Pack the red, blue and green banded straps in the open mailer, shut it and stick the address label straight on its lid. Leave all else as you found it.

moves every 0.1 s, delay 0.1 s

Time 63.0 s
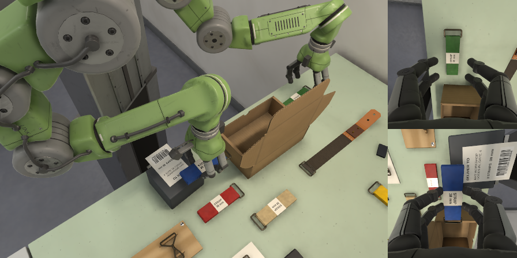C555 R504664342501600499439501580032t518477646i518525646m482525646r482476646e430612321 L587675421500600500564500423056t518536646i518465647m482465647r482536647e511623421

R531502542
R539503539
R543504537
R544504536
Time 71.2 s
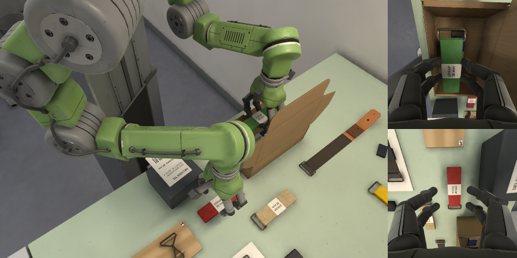C555 R514676323500600500440500580056t518464647i518536646m482536647r482465646e438620336 L546668381500600500560500420032t518522646i518474646m482474646r482522646e494622435

hold
R500506500t500499500i500502500m500502500r500498500 L500503499
R501514500 L502508497
R501523500 L503514495
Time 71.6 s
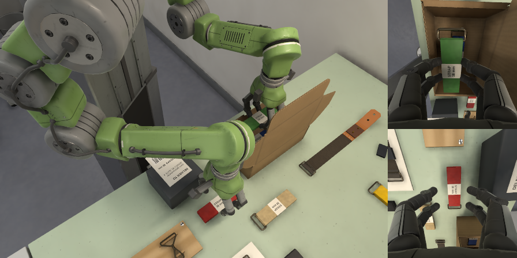C555 R514678323500600500440500580057t518463647i518536646m482537647r482464646e439621336 L546669380500600500560500420032t518522646i518474646m482474646r482522646e494623434

R501529500 L504519494500501500500
R500529500 L505524493
R500525501 L505527494
R500518501 L503526495
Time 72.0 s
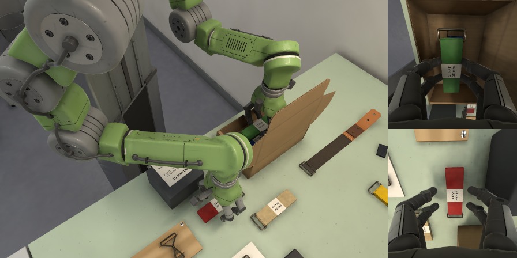C555 R514688323500600500440500580058t518463647i518537646m482538647r482463646e439623335 L548677378500600500559500419032t518522646i518474646m482474646r482522646e495625433

R499510500t500503500i500497500m500497500r500503500 L501523497
Rt500505500i500495500m500495500r500505500 L500518499
L500513500
R499503500t500505499i500495500m500495500r500505500 L500508500
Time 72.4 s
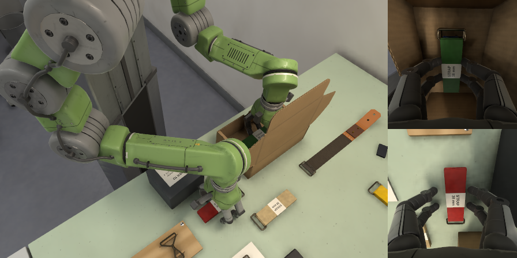C555 R515692323500600500440500580054t518466647i518536646m482536646r482465646e439624335 L549687377500600500559500419032t518522646i518474646m482474646r482522646e496628433

Rt500506500i500495500m500495500r500505500 L501504500t500487496i500520494m500519494r500482494
Rm500495500 L501502500t500496499i500507499m500507499r500494499
Rt500505500i500495500m500495500r500505500 Lt500501500i500499500m500499500r500501500
Rt500505500i500495500m500495500r500505500 Lt500501500i500499500m500499500r500501500
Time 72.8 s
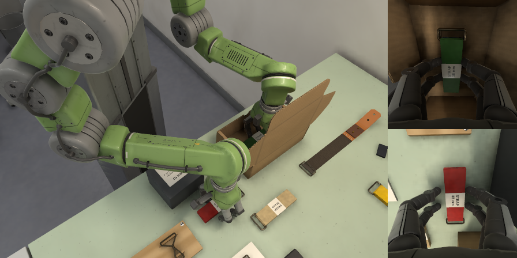C555 R515692323500600500440500580046t518471647i518533646m482533646r482468646e439624335 L549689377500600500559500419033t518522646i518474646m482474646r482523646e496628433

Rt500505500m500495500r500505500 Lt500502500i500498500m500498500r500501500
Rt500505500i500495500 Lt500502500i500498500m500498500r500502500
Rt500505500m500495500r500504500 L500500499t500507500i500495500m500494500r500506500
Rt500505500i500495500m500495500r500504500 Lt500507500i500495500r500507500
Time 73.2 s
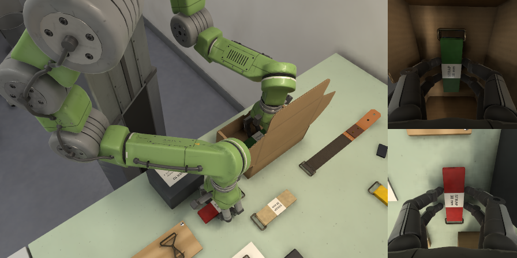C555 R515692323500600500440500580037t518476647i518530646m482530646r482473646e439624335 L549689377500600500559500419039t518525647i518471646m482471646r482525646e496628433

Rt500501500i500500501r500504500 Li500497500m500497500
Rm500501500r500504500 Li500500501m500500501
Ri500501500m500501500r500501500 Li500501500m500501500
Rt500508498i500491498m500491498r500508498 Li500501500m500501500
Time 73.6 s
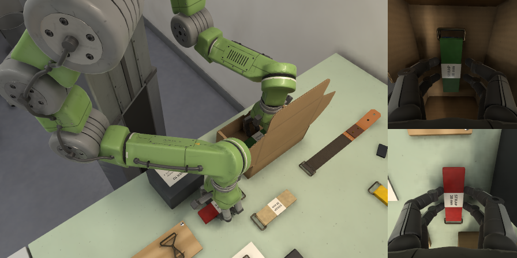C555 R515692323500600500440500580036t519477647i518529647m482528647r482476646e439624335 L549689376500600500559500419049t518532647i518467646m482467646r482532646e496628433

Rt500514495i500481494m500480494r500517494
Rt500519493i500473491m500473491r500524491
hold
R498502500i500475492
R498499500 L499496500
R498494500 L499491501
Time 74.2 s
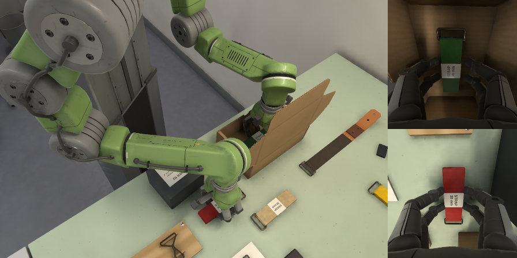C555 R515692323500600500440500580032t519479646i518527646m482526646r482478646e439624335 L549689376500600500559500419048t518532647i518468647m482468646r482532646e496628433

R497485499 L499484501
R495476499 L499477503
R490469497 L498471506501500499500
R485466497500501500500 L499467510502499498500t500497500i500503500m500503500r500498500
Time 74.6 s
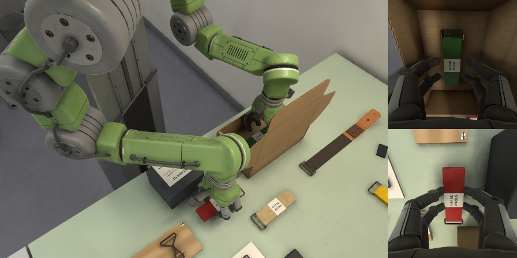C555 R513685323500600500440500580032t519479646i518527646m482526646r482478646e438623336 L549681377500600500559499419048t518532647i518468647m482468646r482532646e496627433

R480466502e482489505 L504468518503499496500t500492500i500508500m500508500r500492500
R479469511e479490498 L511472525505498493500t500498500i500502500m500502500r500498500
R483474524 L520479531506497491500t500493499i500511498m500511498r500489498
R490480536 L528485534507496489500t500497500i500503500m500503500r500497500
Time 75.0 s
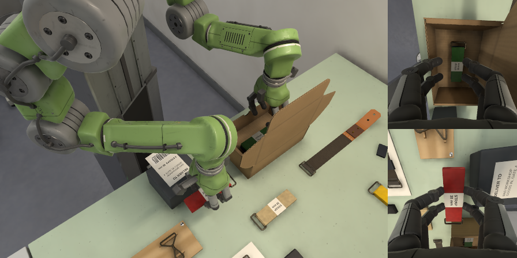C555 R505670327501600500441501581032t519479646i518527646m482526646r482478646e428617335 L553668387510599505561498421038t518527646i518473646m482473646r482527646e492621435

R496484544 L536492532507494490500t500495500i500504500m500504500r500496500
R504487548 L542497527505492492500t500500501m500500501r500500501
R514491548 L548501522502491496500t500493498i500511497m500510497r500490497
R523495545 L550503520499490500500t500498500i500501500m500501500r500499500
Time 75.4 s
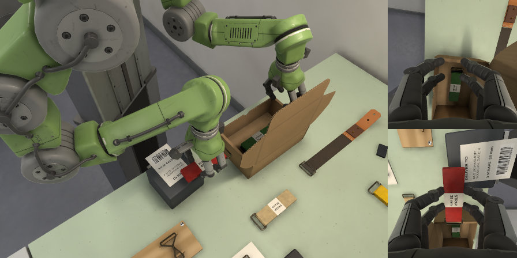C555 R505665346501600499441501580032t519479646i518527646m482526646r482478646e436619318 L569665399519597513569496427028t518522647i518479646m482478646r482522646e493622429

R533499541 L550501521496491504500t500495499i500505499m500505499r500495499
R541502538 L546499522493493507500t500491498i500511497m500511497r500489497
R544504537 L539497523492495509500t500501500i500498501m500498501r500501501
R544504536 L531495521493496509500t500504501r500504502
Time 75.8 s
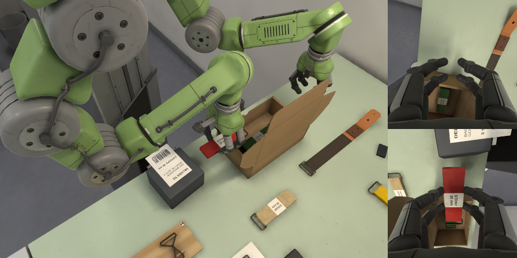C555 R519665360500600499441500581032t519479646i518527646m482526646r482478646e451623322 L586666406510599507576497435013t518515645i518487644m482486644r482514644e506623421

R544504534 L521495516495497507500
R544504533 L513496510496499504500
R539503529 L505498505
R532502525 L500499502500500500500
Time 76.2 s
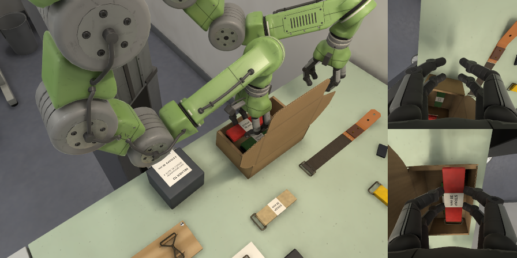C555 R539668375499600499441500581032t519479646i518527646m482526646r482478646e476625336 L595664412500600500578500437025t518521646i518480646m482479646r482520647e520620420

R522502518 L498499500
R515501511
R507500504
hold
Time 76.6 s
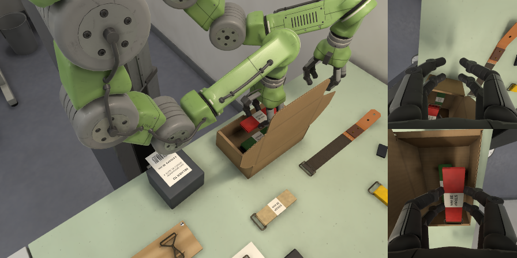C555 R546668381500600500441500581032t519479646i518527646m482526646r482478646e483624341 L595664413500600500578500438026t518521646i518480646m482479646r482521647e520620420

hold
hold
hold
hold
L498499499
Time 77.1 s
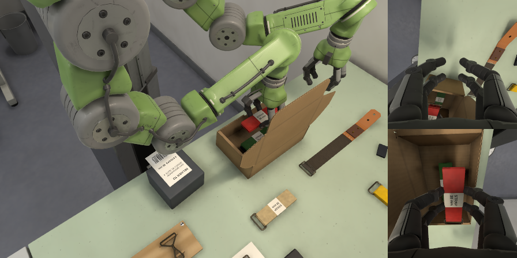C555 R547668381500600500441500581032t519479646i518527646m482526646r482478646e483624341 L595664412500600500578500437026t518521646i518480646m482479646r482521647e520620420

R498500499
R497499499
hold
hold
